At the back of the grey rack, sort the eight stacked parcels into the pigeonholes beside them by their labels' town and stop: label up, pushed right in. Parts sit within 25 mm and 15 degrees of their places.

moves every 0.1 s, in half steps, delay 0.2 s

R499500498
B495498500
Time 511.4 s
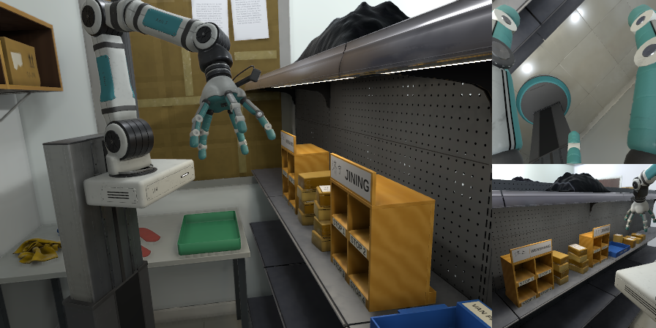C512 R488528435514590459401513494158t500410647i585472647m553573647r447573647l415472647e396443512

B483492500
B470486500
B463483500
B465484500
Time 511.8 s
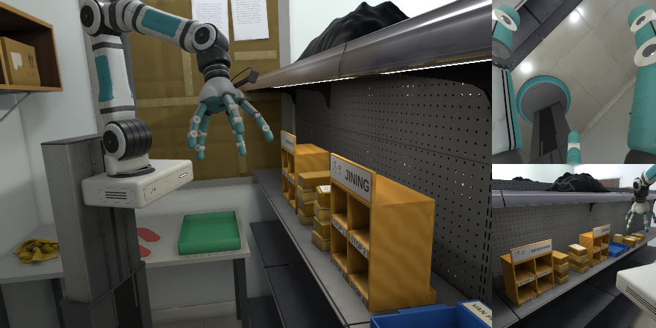C512 R480528434514590459401513494158t500410647i585472647m553573647r447573647l415472647e389443512

B476489500
hold
hold
hold
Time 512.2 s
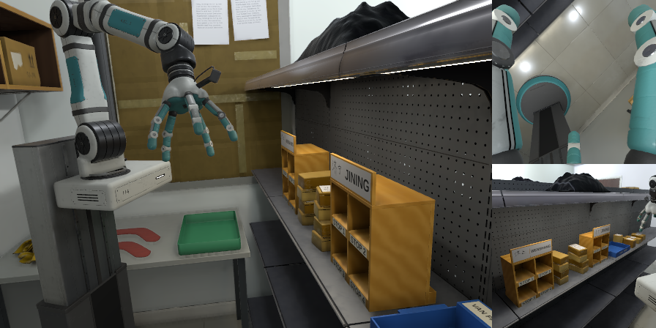C512 R467528432515590459401514494158t500410647i585472647m553573647r447573647l415472647e377443510

hold
hold
hold
hold
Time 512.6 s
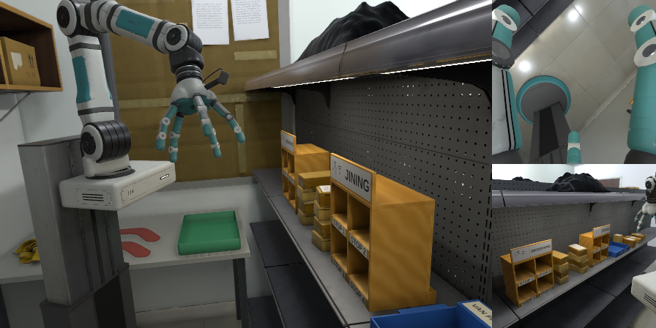C512 R471528433514590459401513494158t500410647i585472647m553573647r447573647l415472647e378443510

hold
hold
hold
R499500498
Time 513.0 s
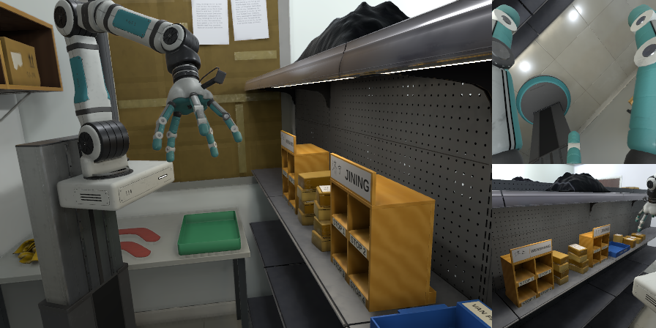C512 R470528433514590459401513494158t500410647i585472647m553573647r447573647l415472647e378443510

R499504498
R499512498e500514500
R499520498e498526501
R497528500e498532501
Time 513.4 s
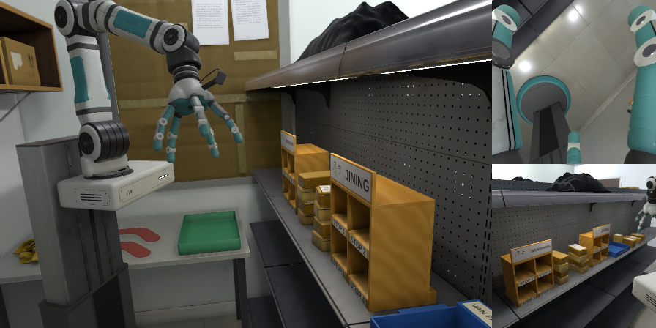C512 R470530433514590459401513494158t500410647i585472647m553573647r447573647l415472647e378444510

R497534500e498536501
R499542498e500540500
R499546498e502542499
R499550498e502540499
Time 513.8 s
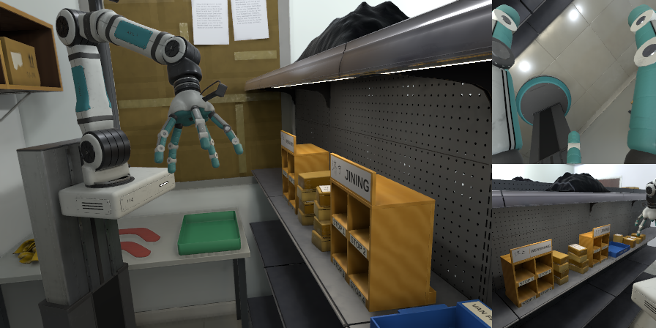C512 R470539433514590459401513494158t500410647i585472647m553573647r447573647l415472647e378452510

R499544498e502540499
R499542498e500540500
R499540498e500542500
R497542500e500542500
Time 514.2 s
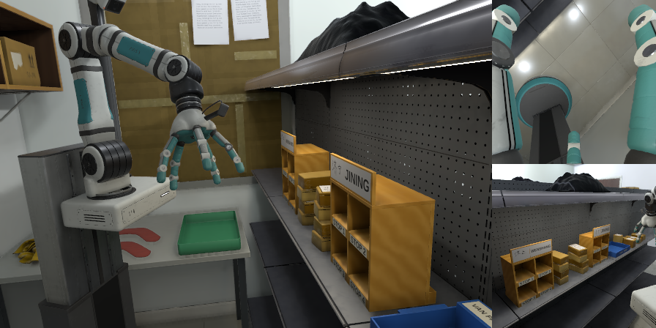C512 R470548433514590459401513494158t500410647i585472647m553573647r447573647l415472647e379461510

R497538500e498542501
R499538498e500542500
R499542498e500542500
R499542498e500542500
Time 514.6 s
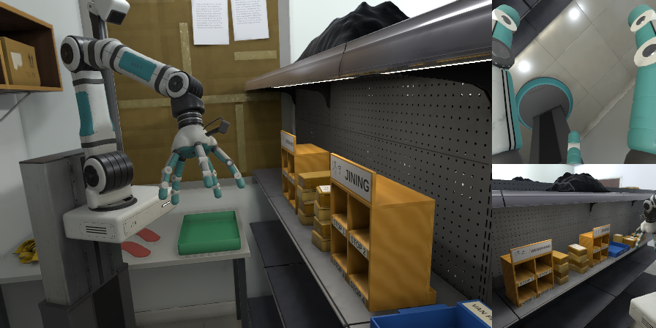C512 R470557433514590459401513494158t500410647i585472647m553573647r447573647l415472647e378470510

R499542498e500542500
R499540498e500542500
R499542498e500542500
R499540498e500542500
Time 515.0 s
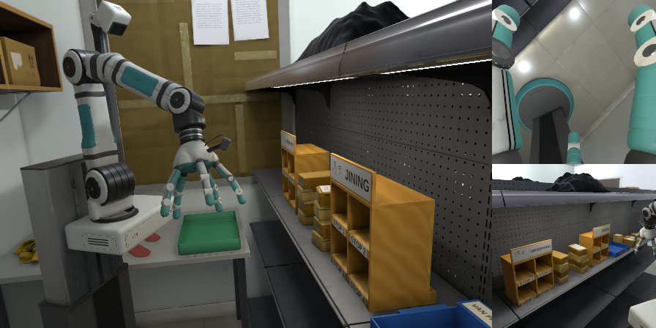C512 R470566433514590459401513494158t500410647i585472647m553573647r447573647l415472647e379479510

R499538498e498542501
R497540500e498542501
R497540500e500542500
R499542498e500542500
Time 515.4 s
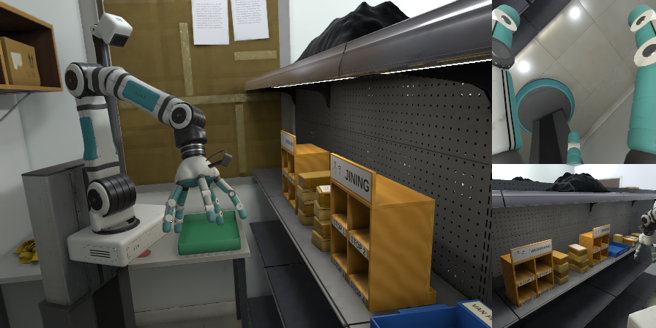C512 R470575433514590459401513494158t500410647i585472647m553573647r447573647l415472647e378488510

R499542498e502542499
R499540498e500542500
R499540498e500542500
R499540498e500542500
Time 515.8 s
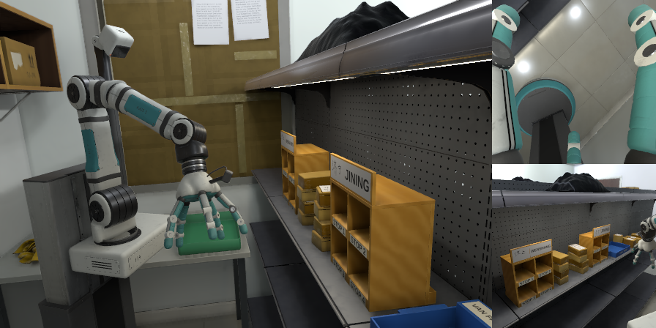C512 R470584433514590459401513494158t500410647i585472647m553573647r447573647l415472647e378498510

R499542498e500542500
R499540498e500542500
R499540498e500542500
R500542500e500542500
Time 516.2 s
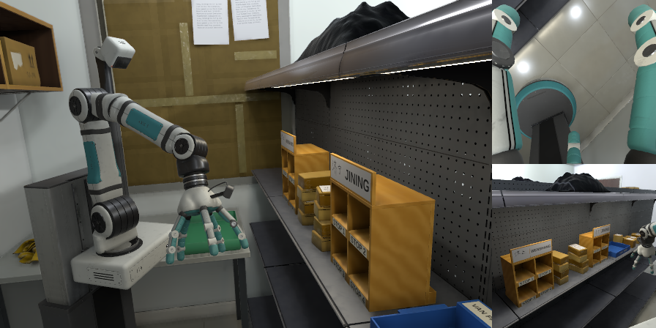C512 R470593433514590459401513494158t500410647i585472647m553573647r447573647l415472647e378507510

R500542500e500542500
R497542500e500542500
R497540500e498542501
R499536498e498542501
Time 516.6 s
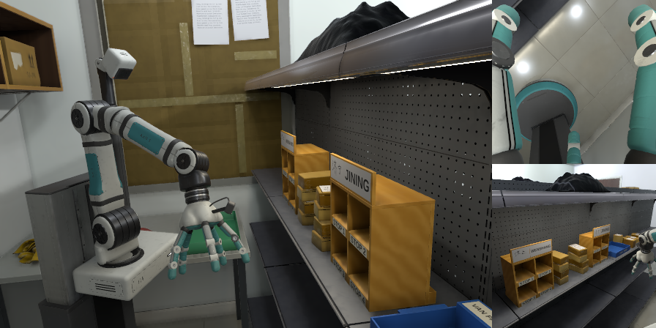C512 R470603433514590459401513494158t500410647i585472647m553573647r447573647l415472647e378516510

R499530498e497542503
R499522498e497534503
R499512498e498518501
R499506498e500506500
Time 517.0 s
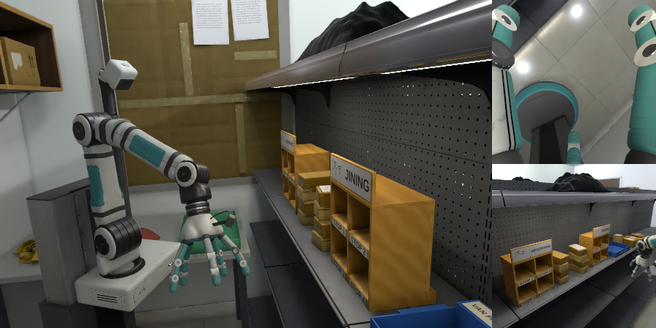C512 R470609433514590459401513494158t500410647i585472647m553573647r447573647l415472647e378525510

hold
hold
hold
R501498502500498500500t500503500i497501500m498498500r502498500l503501500
R505496506498494501500t500506500i494502500m496495500r504495500l506502500
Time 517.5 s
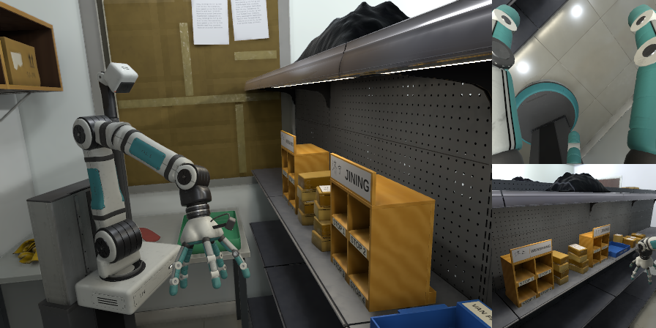C512 R470610433514590459401513494158t500410647i585472647m553573647r447573647l415472647e378525510

R510494512498486504500t500509500i492503500m495493500r505493500l508503500
R517492517498480507500t500510500i491503500m494492500r506492500l509503500
R524488527496470508500t500509500i490503500m494492500r506492500l510503500
R531486534493460511500t500507500i490503500m494491500r506491500l510503500
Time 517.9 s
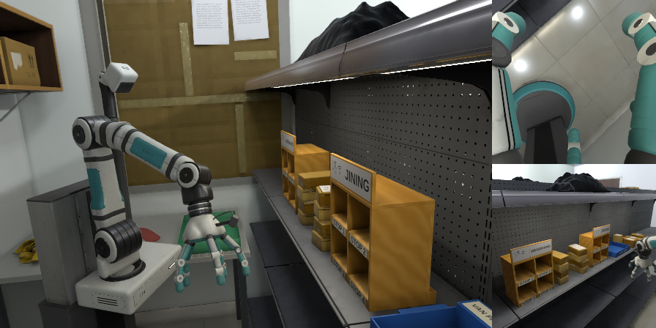C512 R472609435516590459402510484145t500420647i576475647m547565647r453565647l424475647e378525510

R537480542492454512500t500505500i490503500m494491500r506491500l510503500
R541478547492450512500t500505500i490503500m494491500r506491500l510503500
R541476549490446513500t500506500i490503500m494491500r506491500l510503500
R540476552490446513500t500507500i491503500m494492500r506492500l509503500
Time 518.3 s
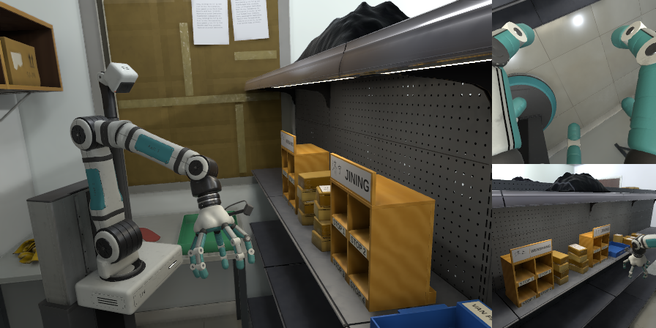C512 R482604446522589460415498448119t500429647i563479647m539553647r461553647l437479647e377525509

R540476552490446513500t500508500i496501500m497497500r503497500l504501500
R540476552489444512500t500509500i497501500m498498500r502498500l503501500
R540476552488444510500t500500499i495502499m497495499r503495499l505502499
R539476554488446510500t500510499i478507496m487481496r513481496l522507496
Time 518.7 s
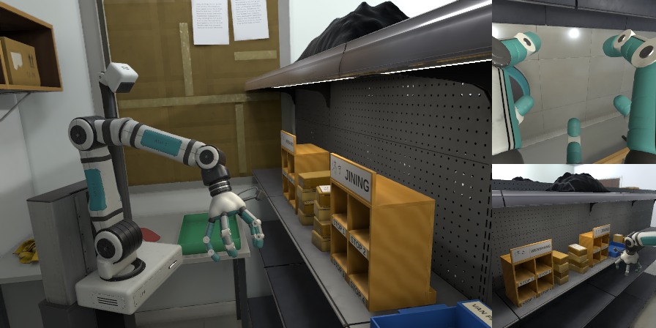C512 R490600456528588462439486422105t500438647i557481647m535548647r465548647l443481647e376525507

R536476553488446510500t500499500i499500500m500500499r500500499l501500500
R536476553486446509500t500502500m503505501r497505501
R536474556488446507500t500503500i507498501m505507501r495507501l493498501
R536476556486446509500t500501500i505499500m503504501r497504501l495499500
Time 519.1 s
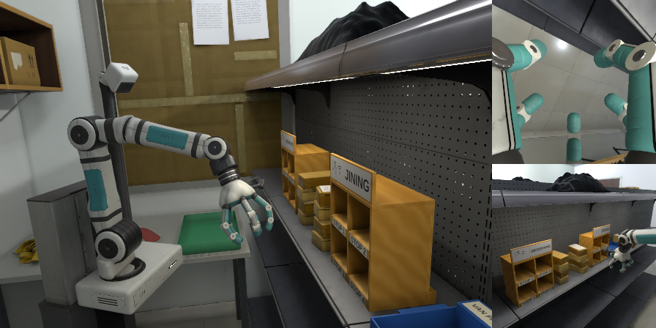C512 R500594470537587467482472406097t500441647i552483647m532544646r468544646l448483647e377525506

R534474555485444507500
R533474556485444507500
R531474557484446506500
R531476557484446506500
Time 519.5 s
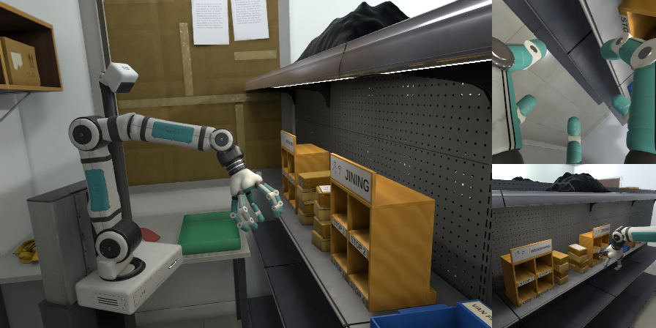C512 R507589481543586473518462409099t500442647i554482646m534546647r466546647l446482646e378525505

R533474556484446506500
R533476556482446507500
R533476559481446505500
R533476559483446504500
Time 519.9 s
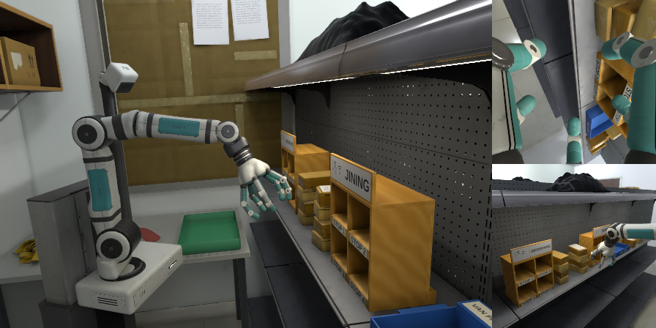C512 R514584495549585480554453430100t500442647i555482646m534546647r466546647l445482646e382525504

R530476558481446502500
R530476558481446502500
R530476558481446502500
R531478560480446504500
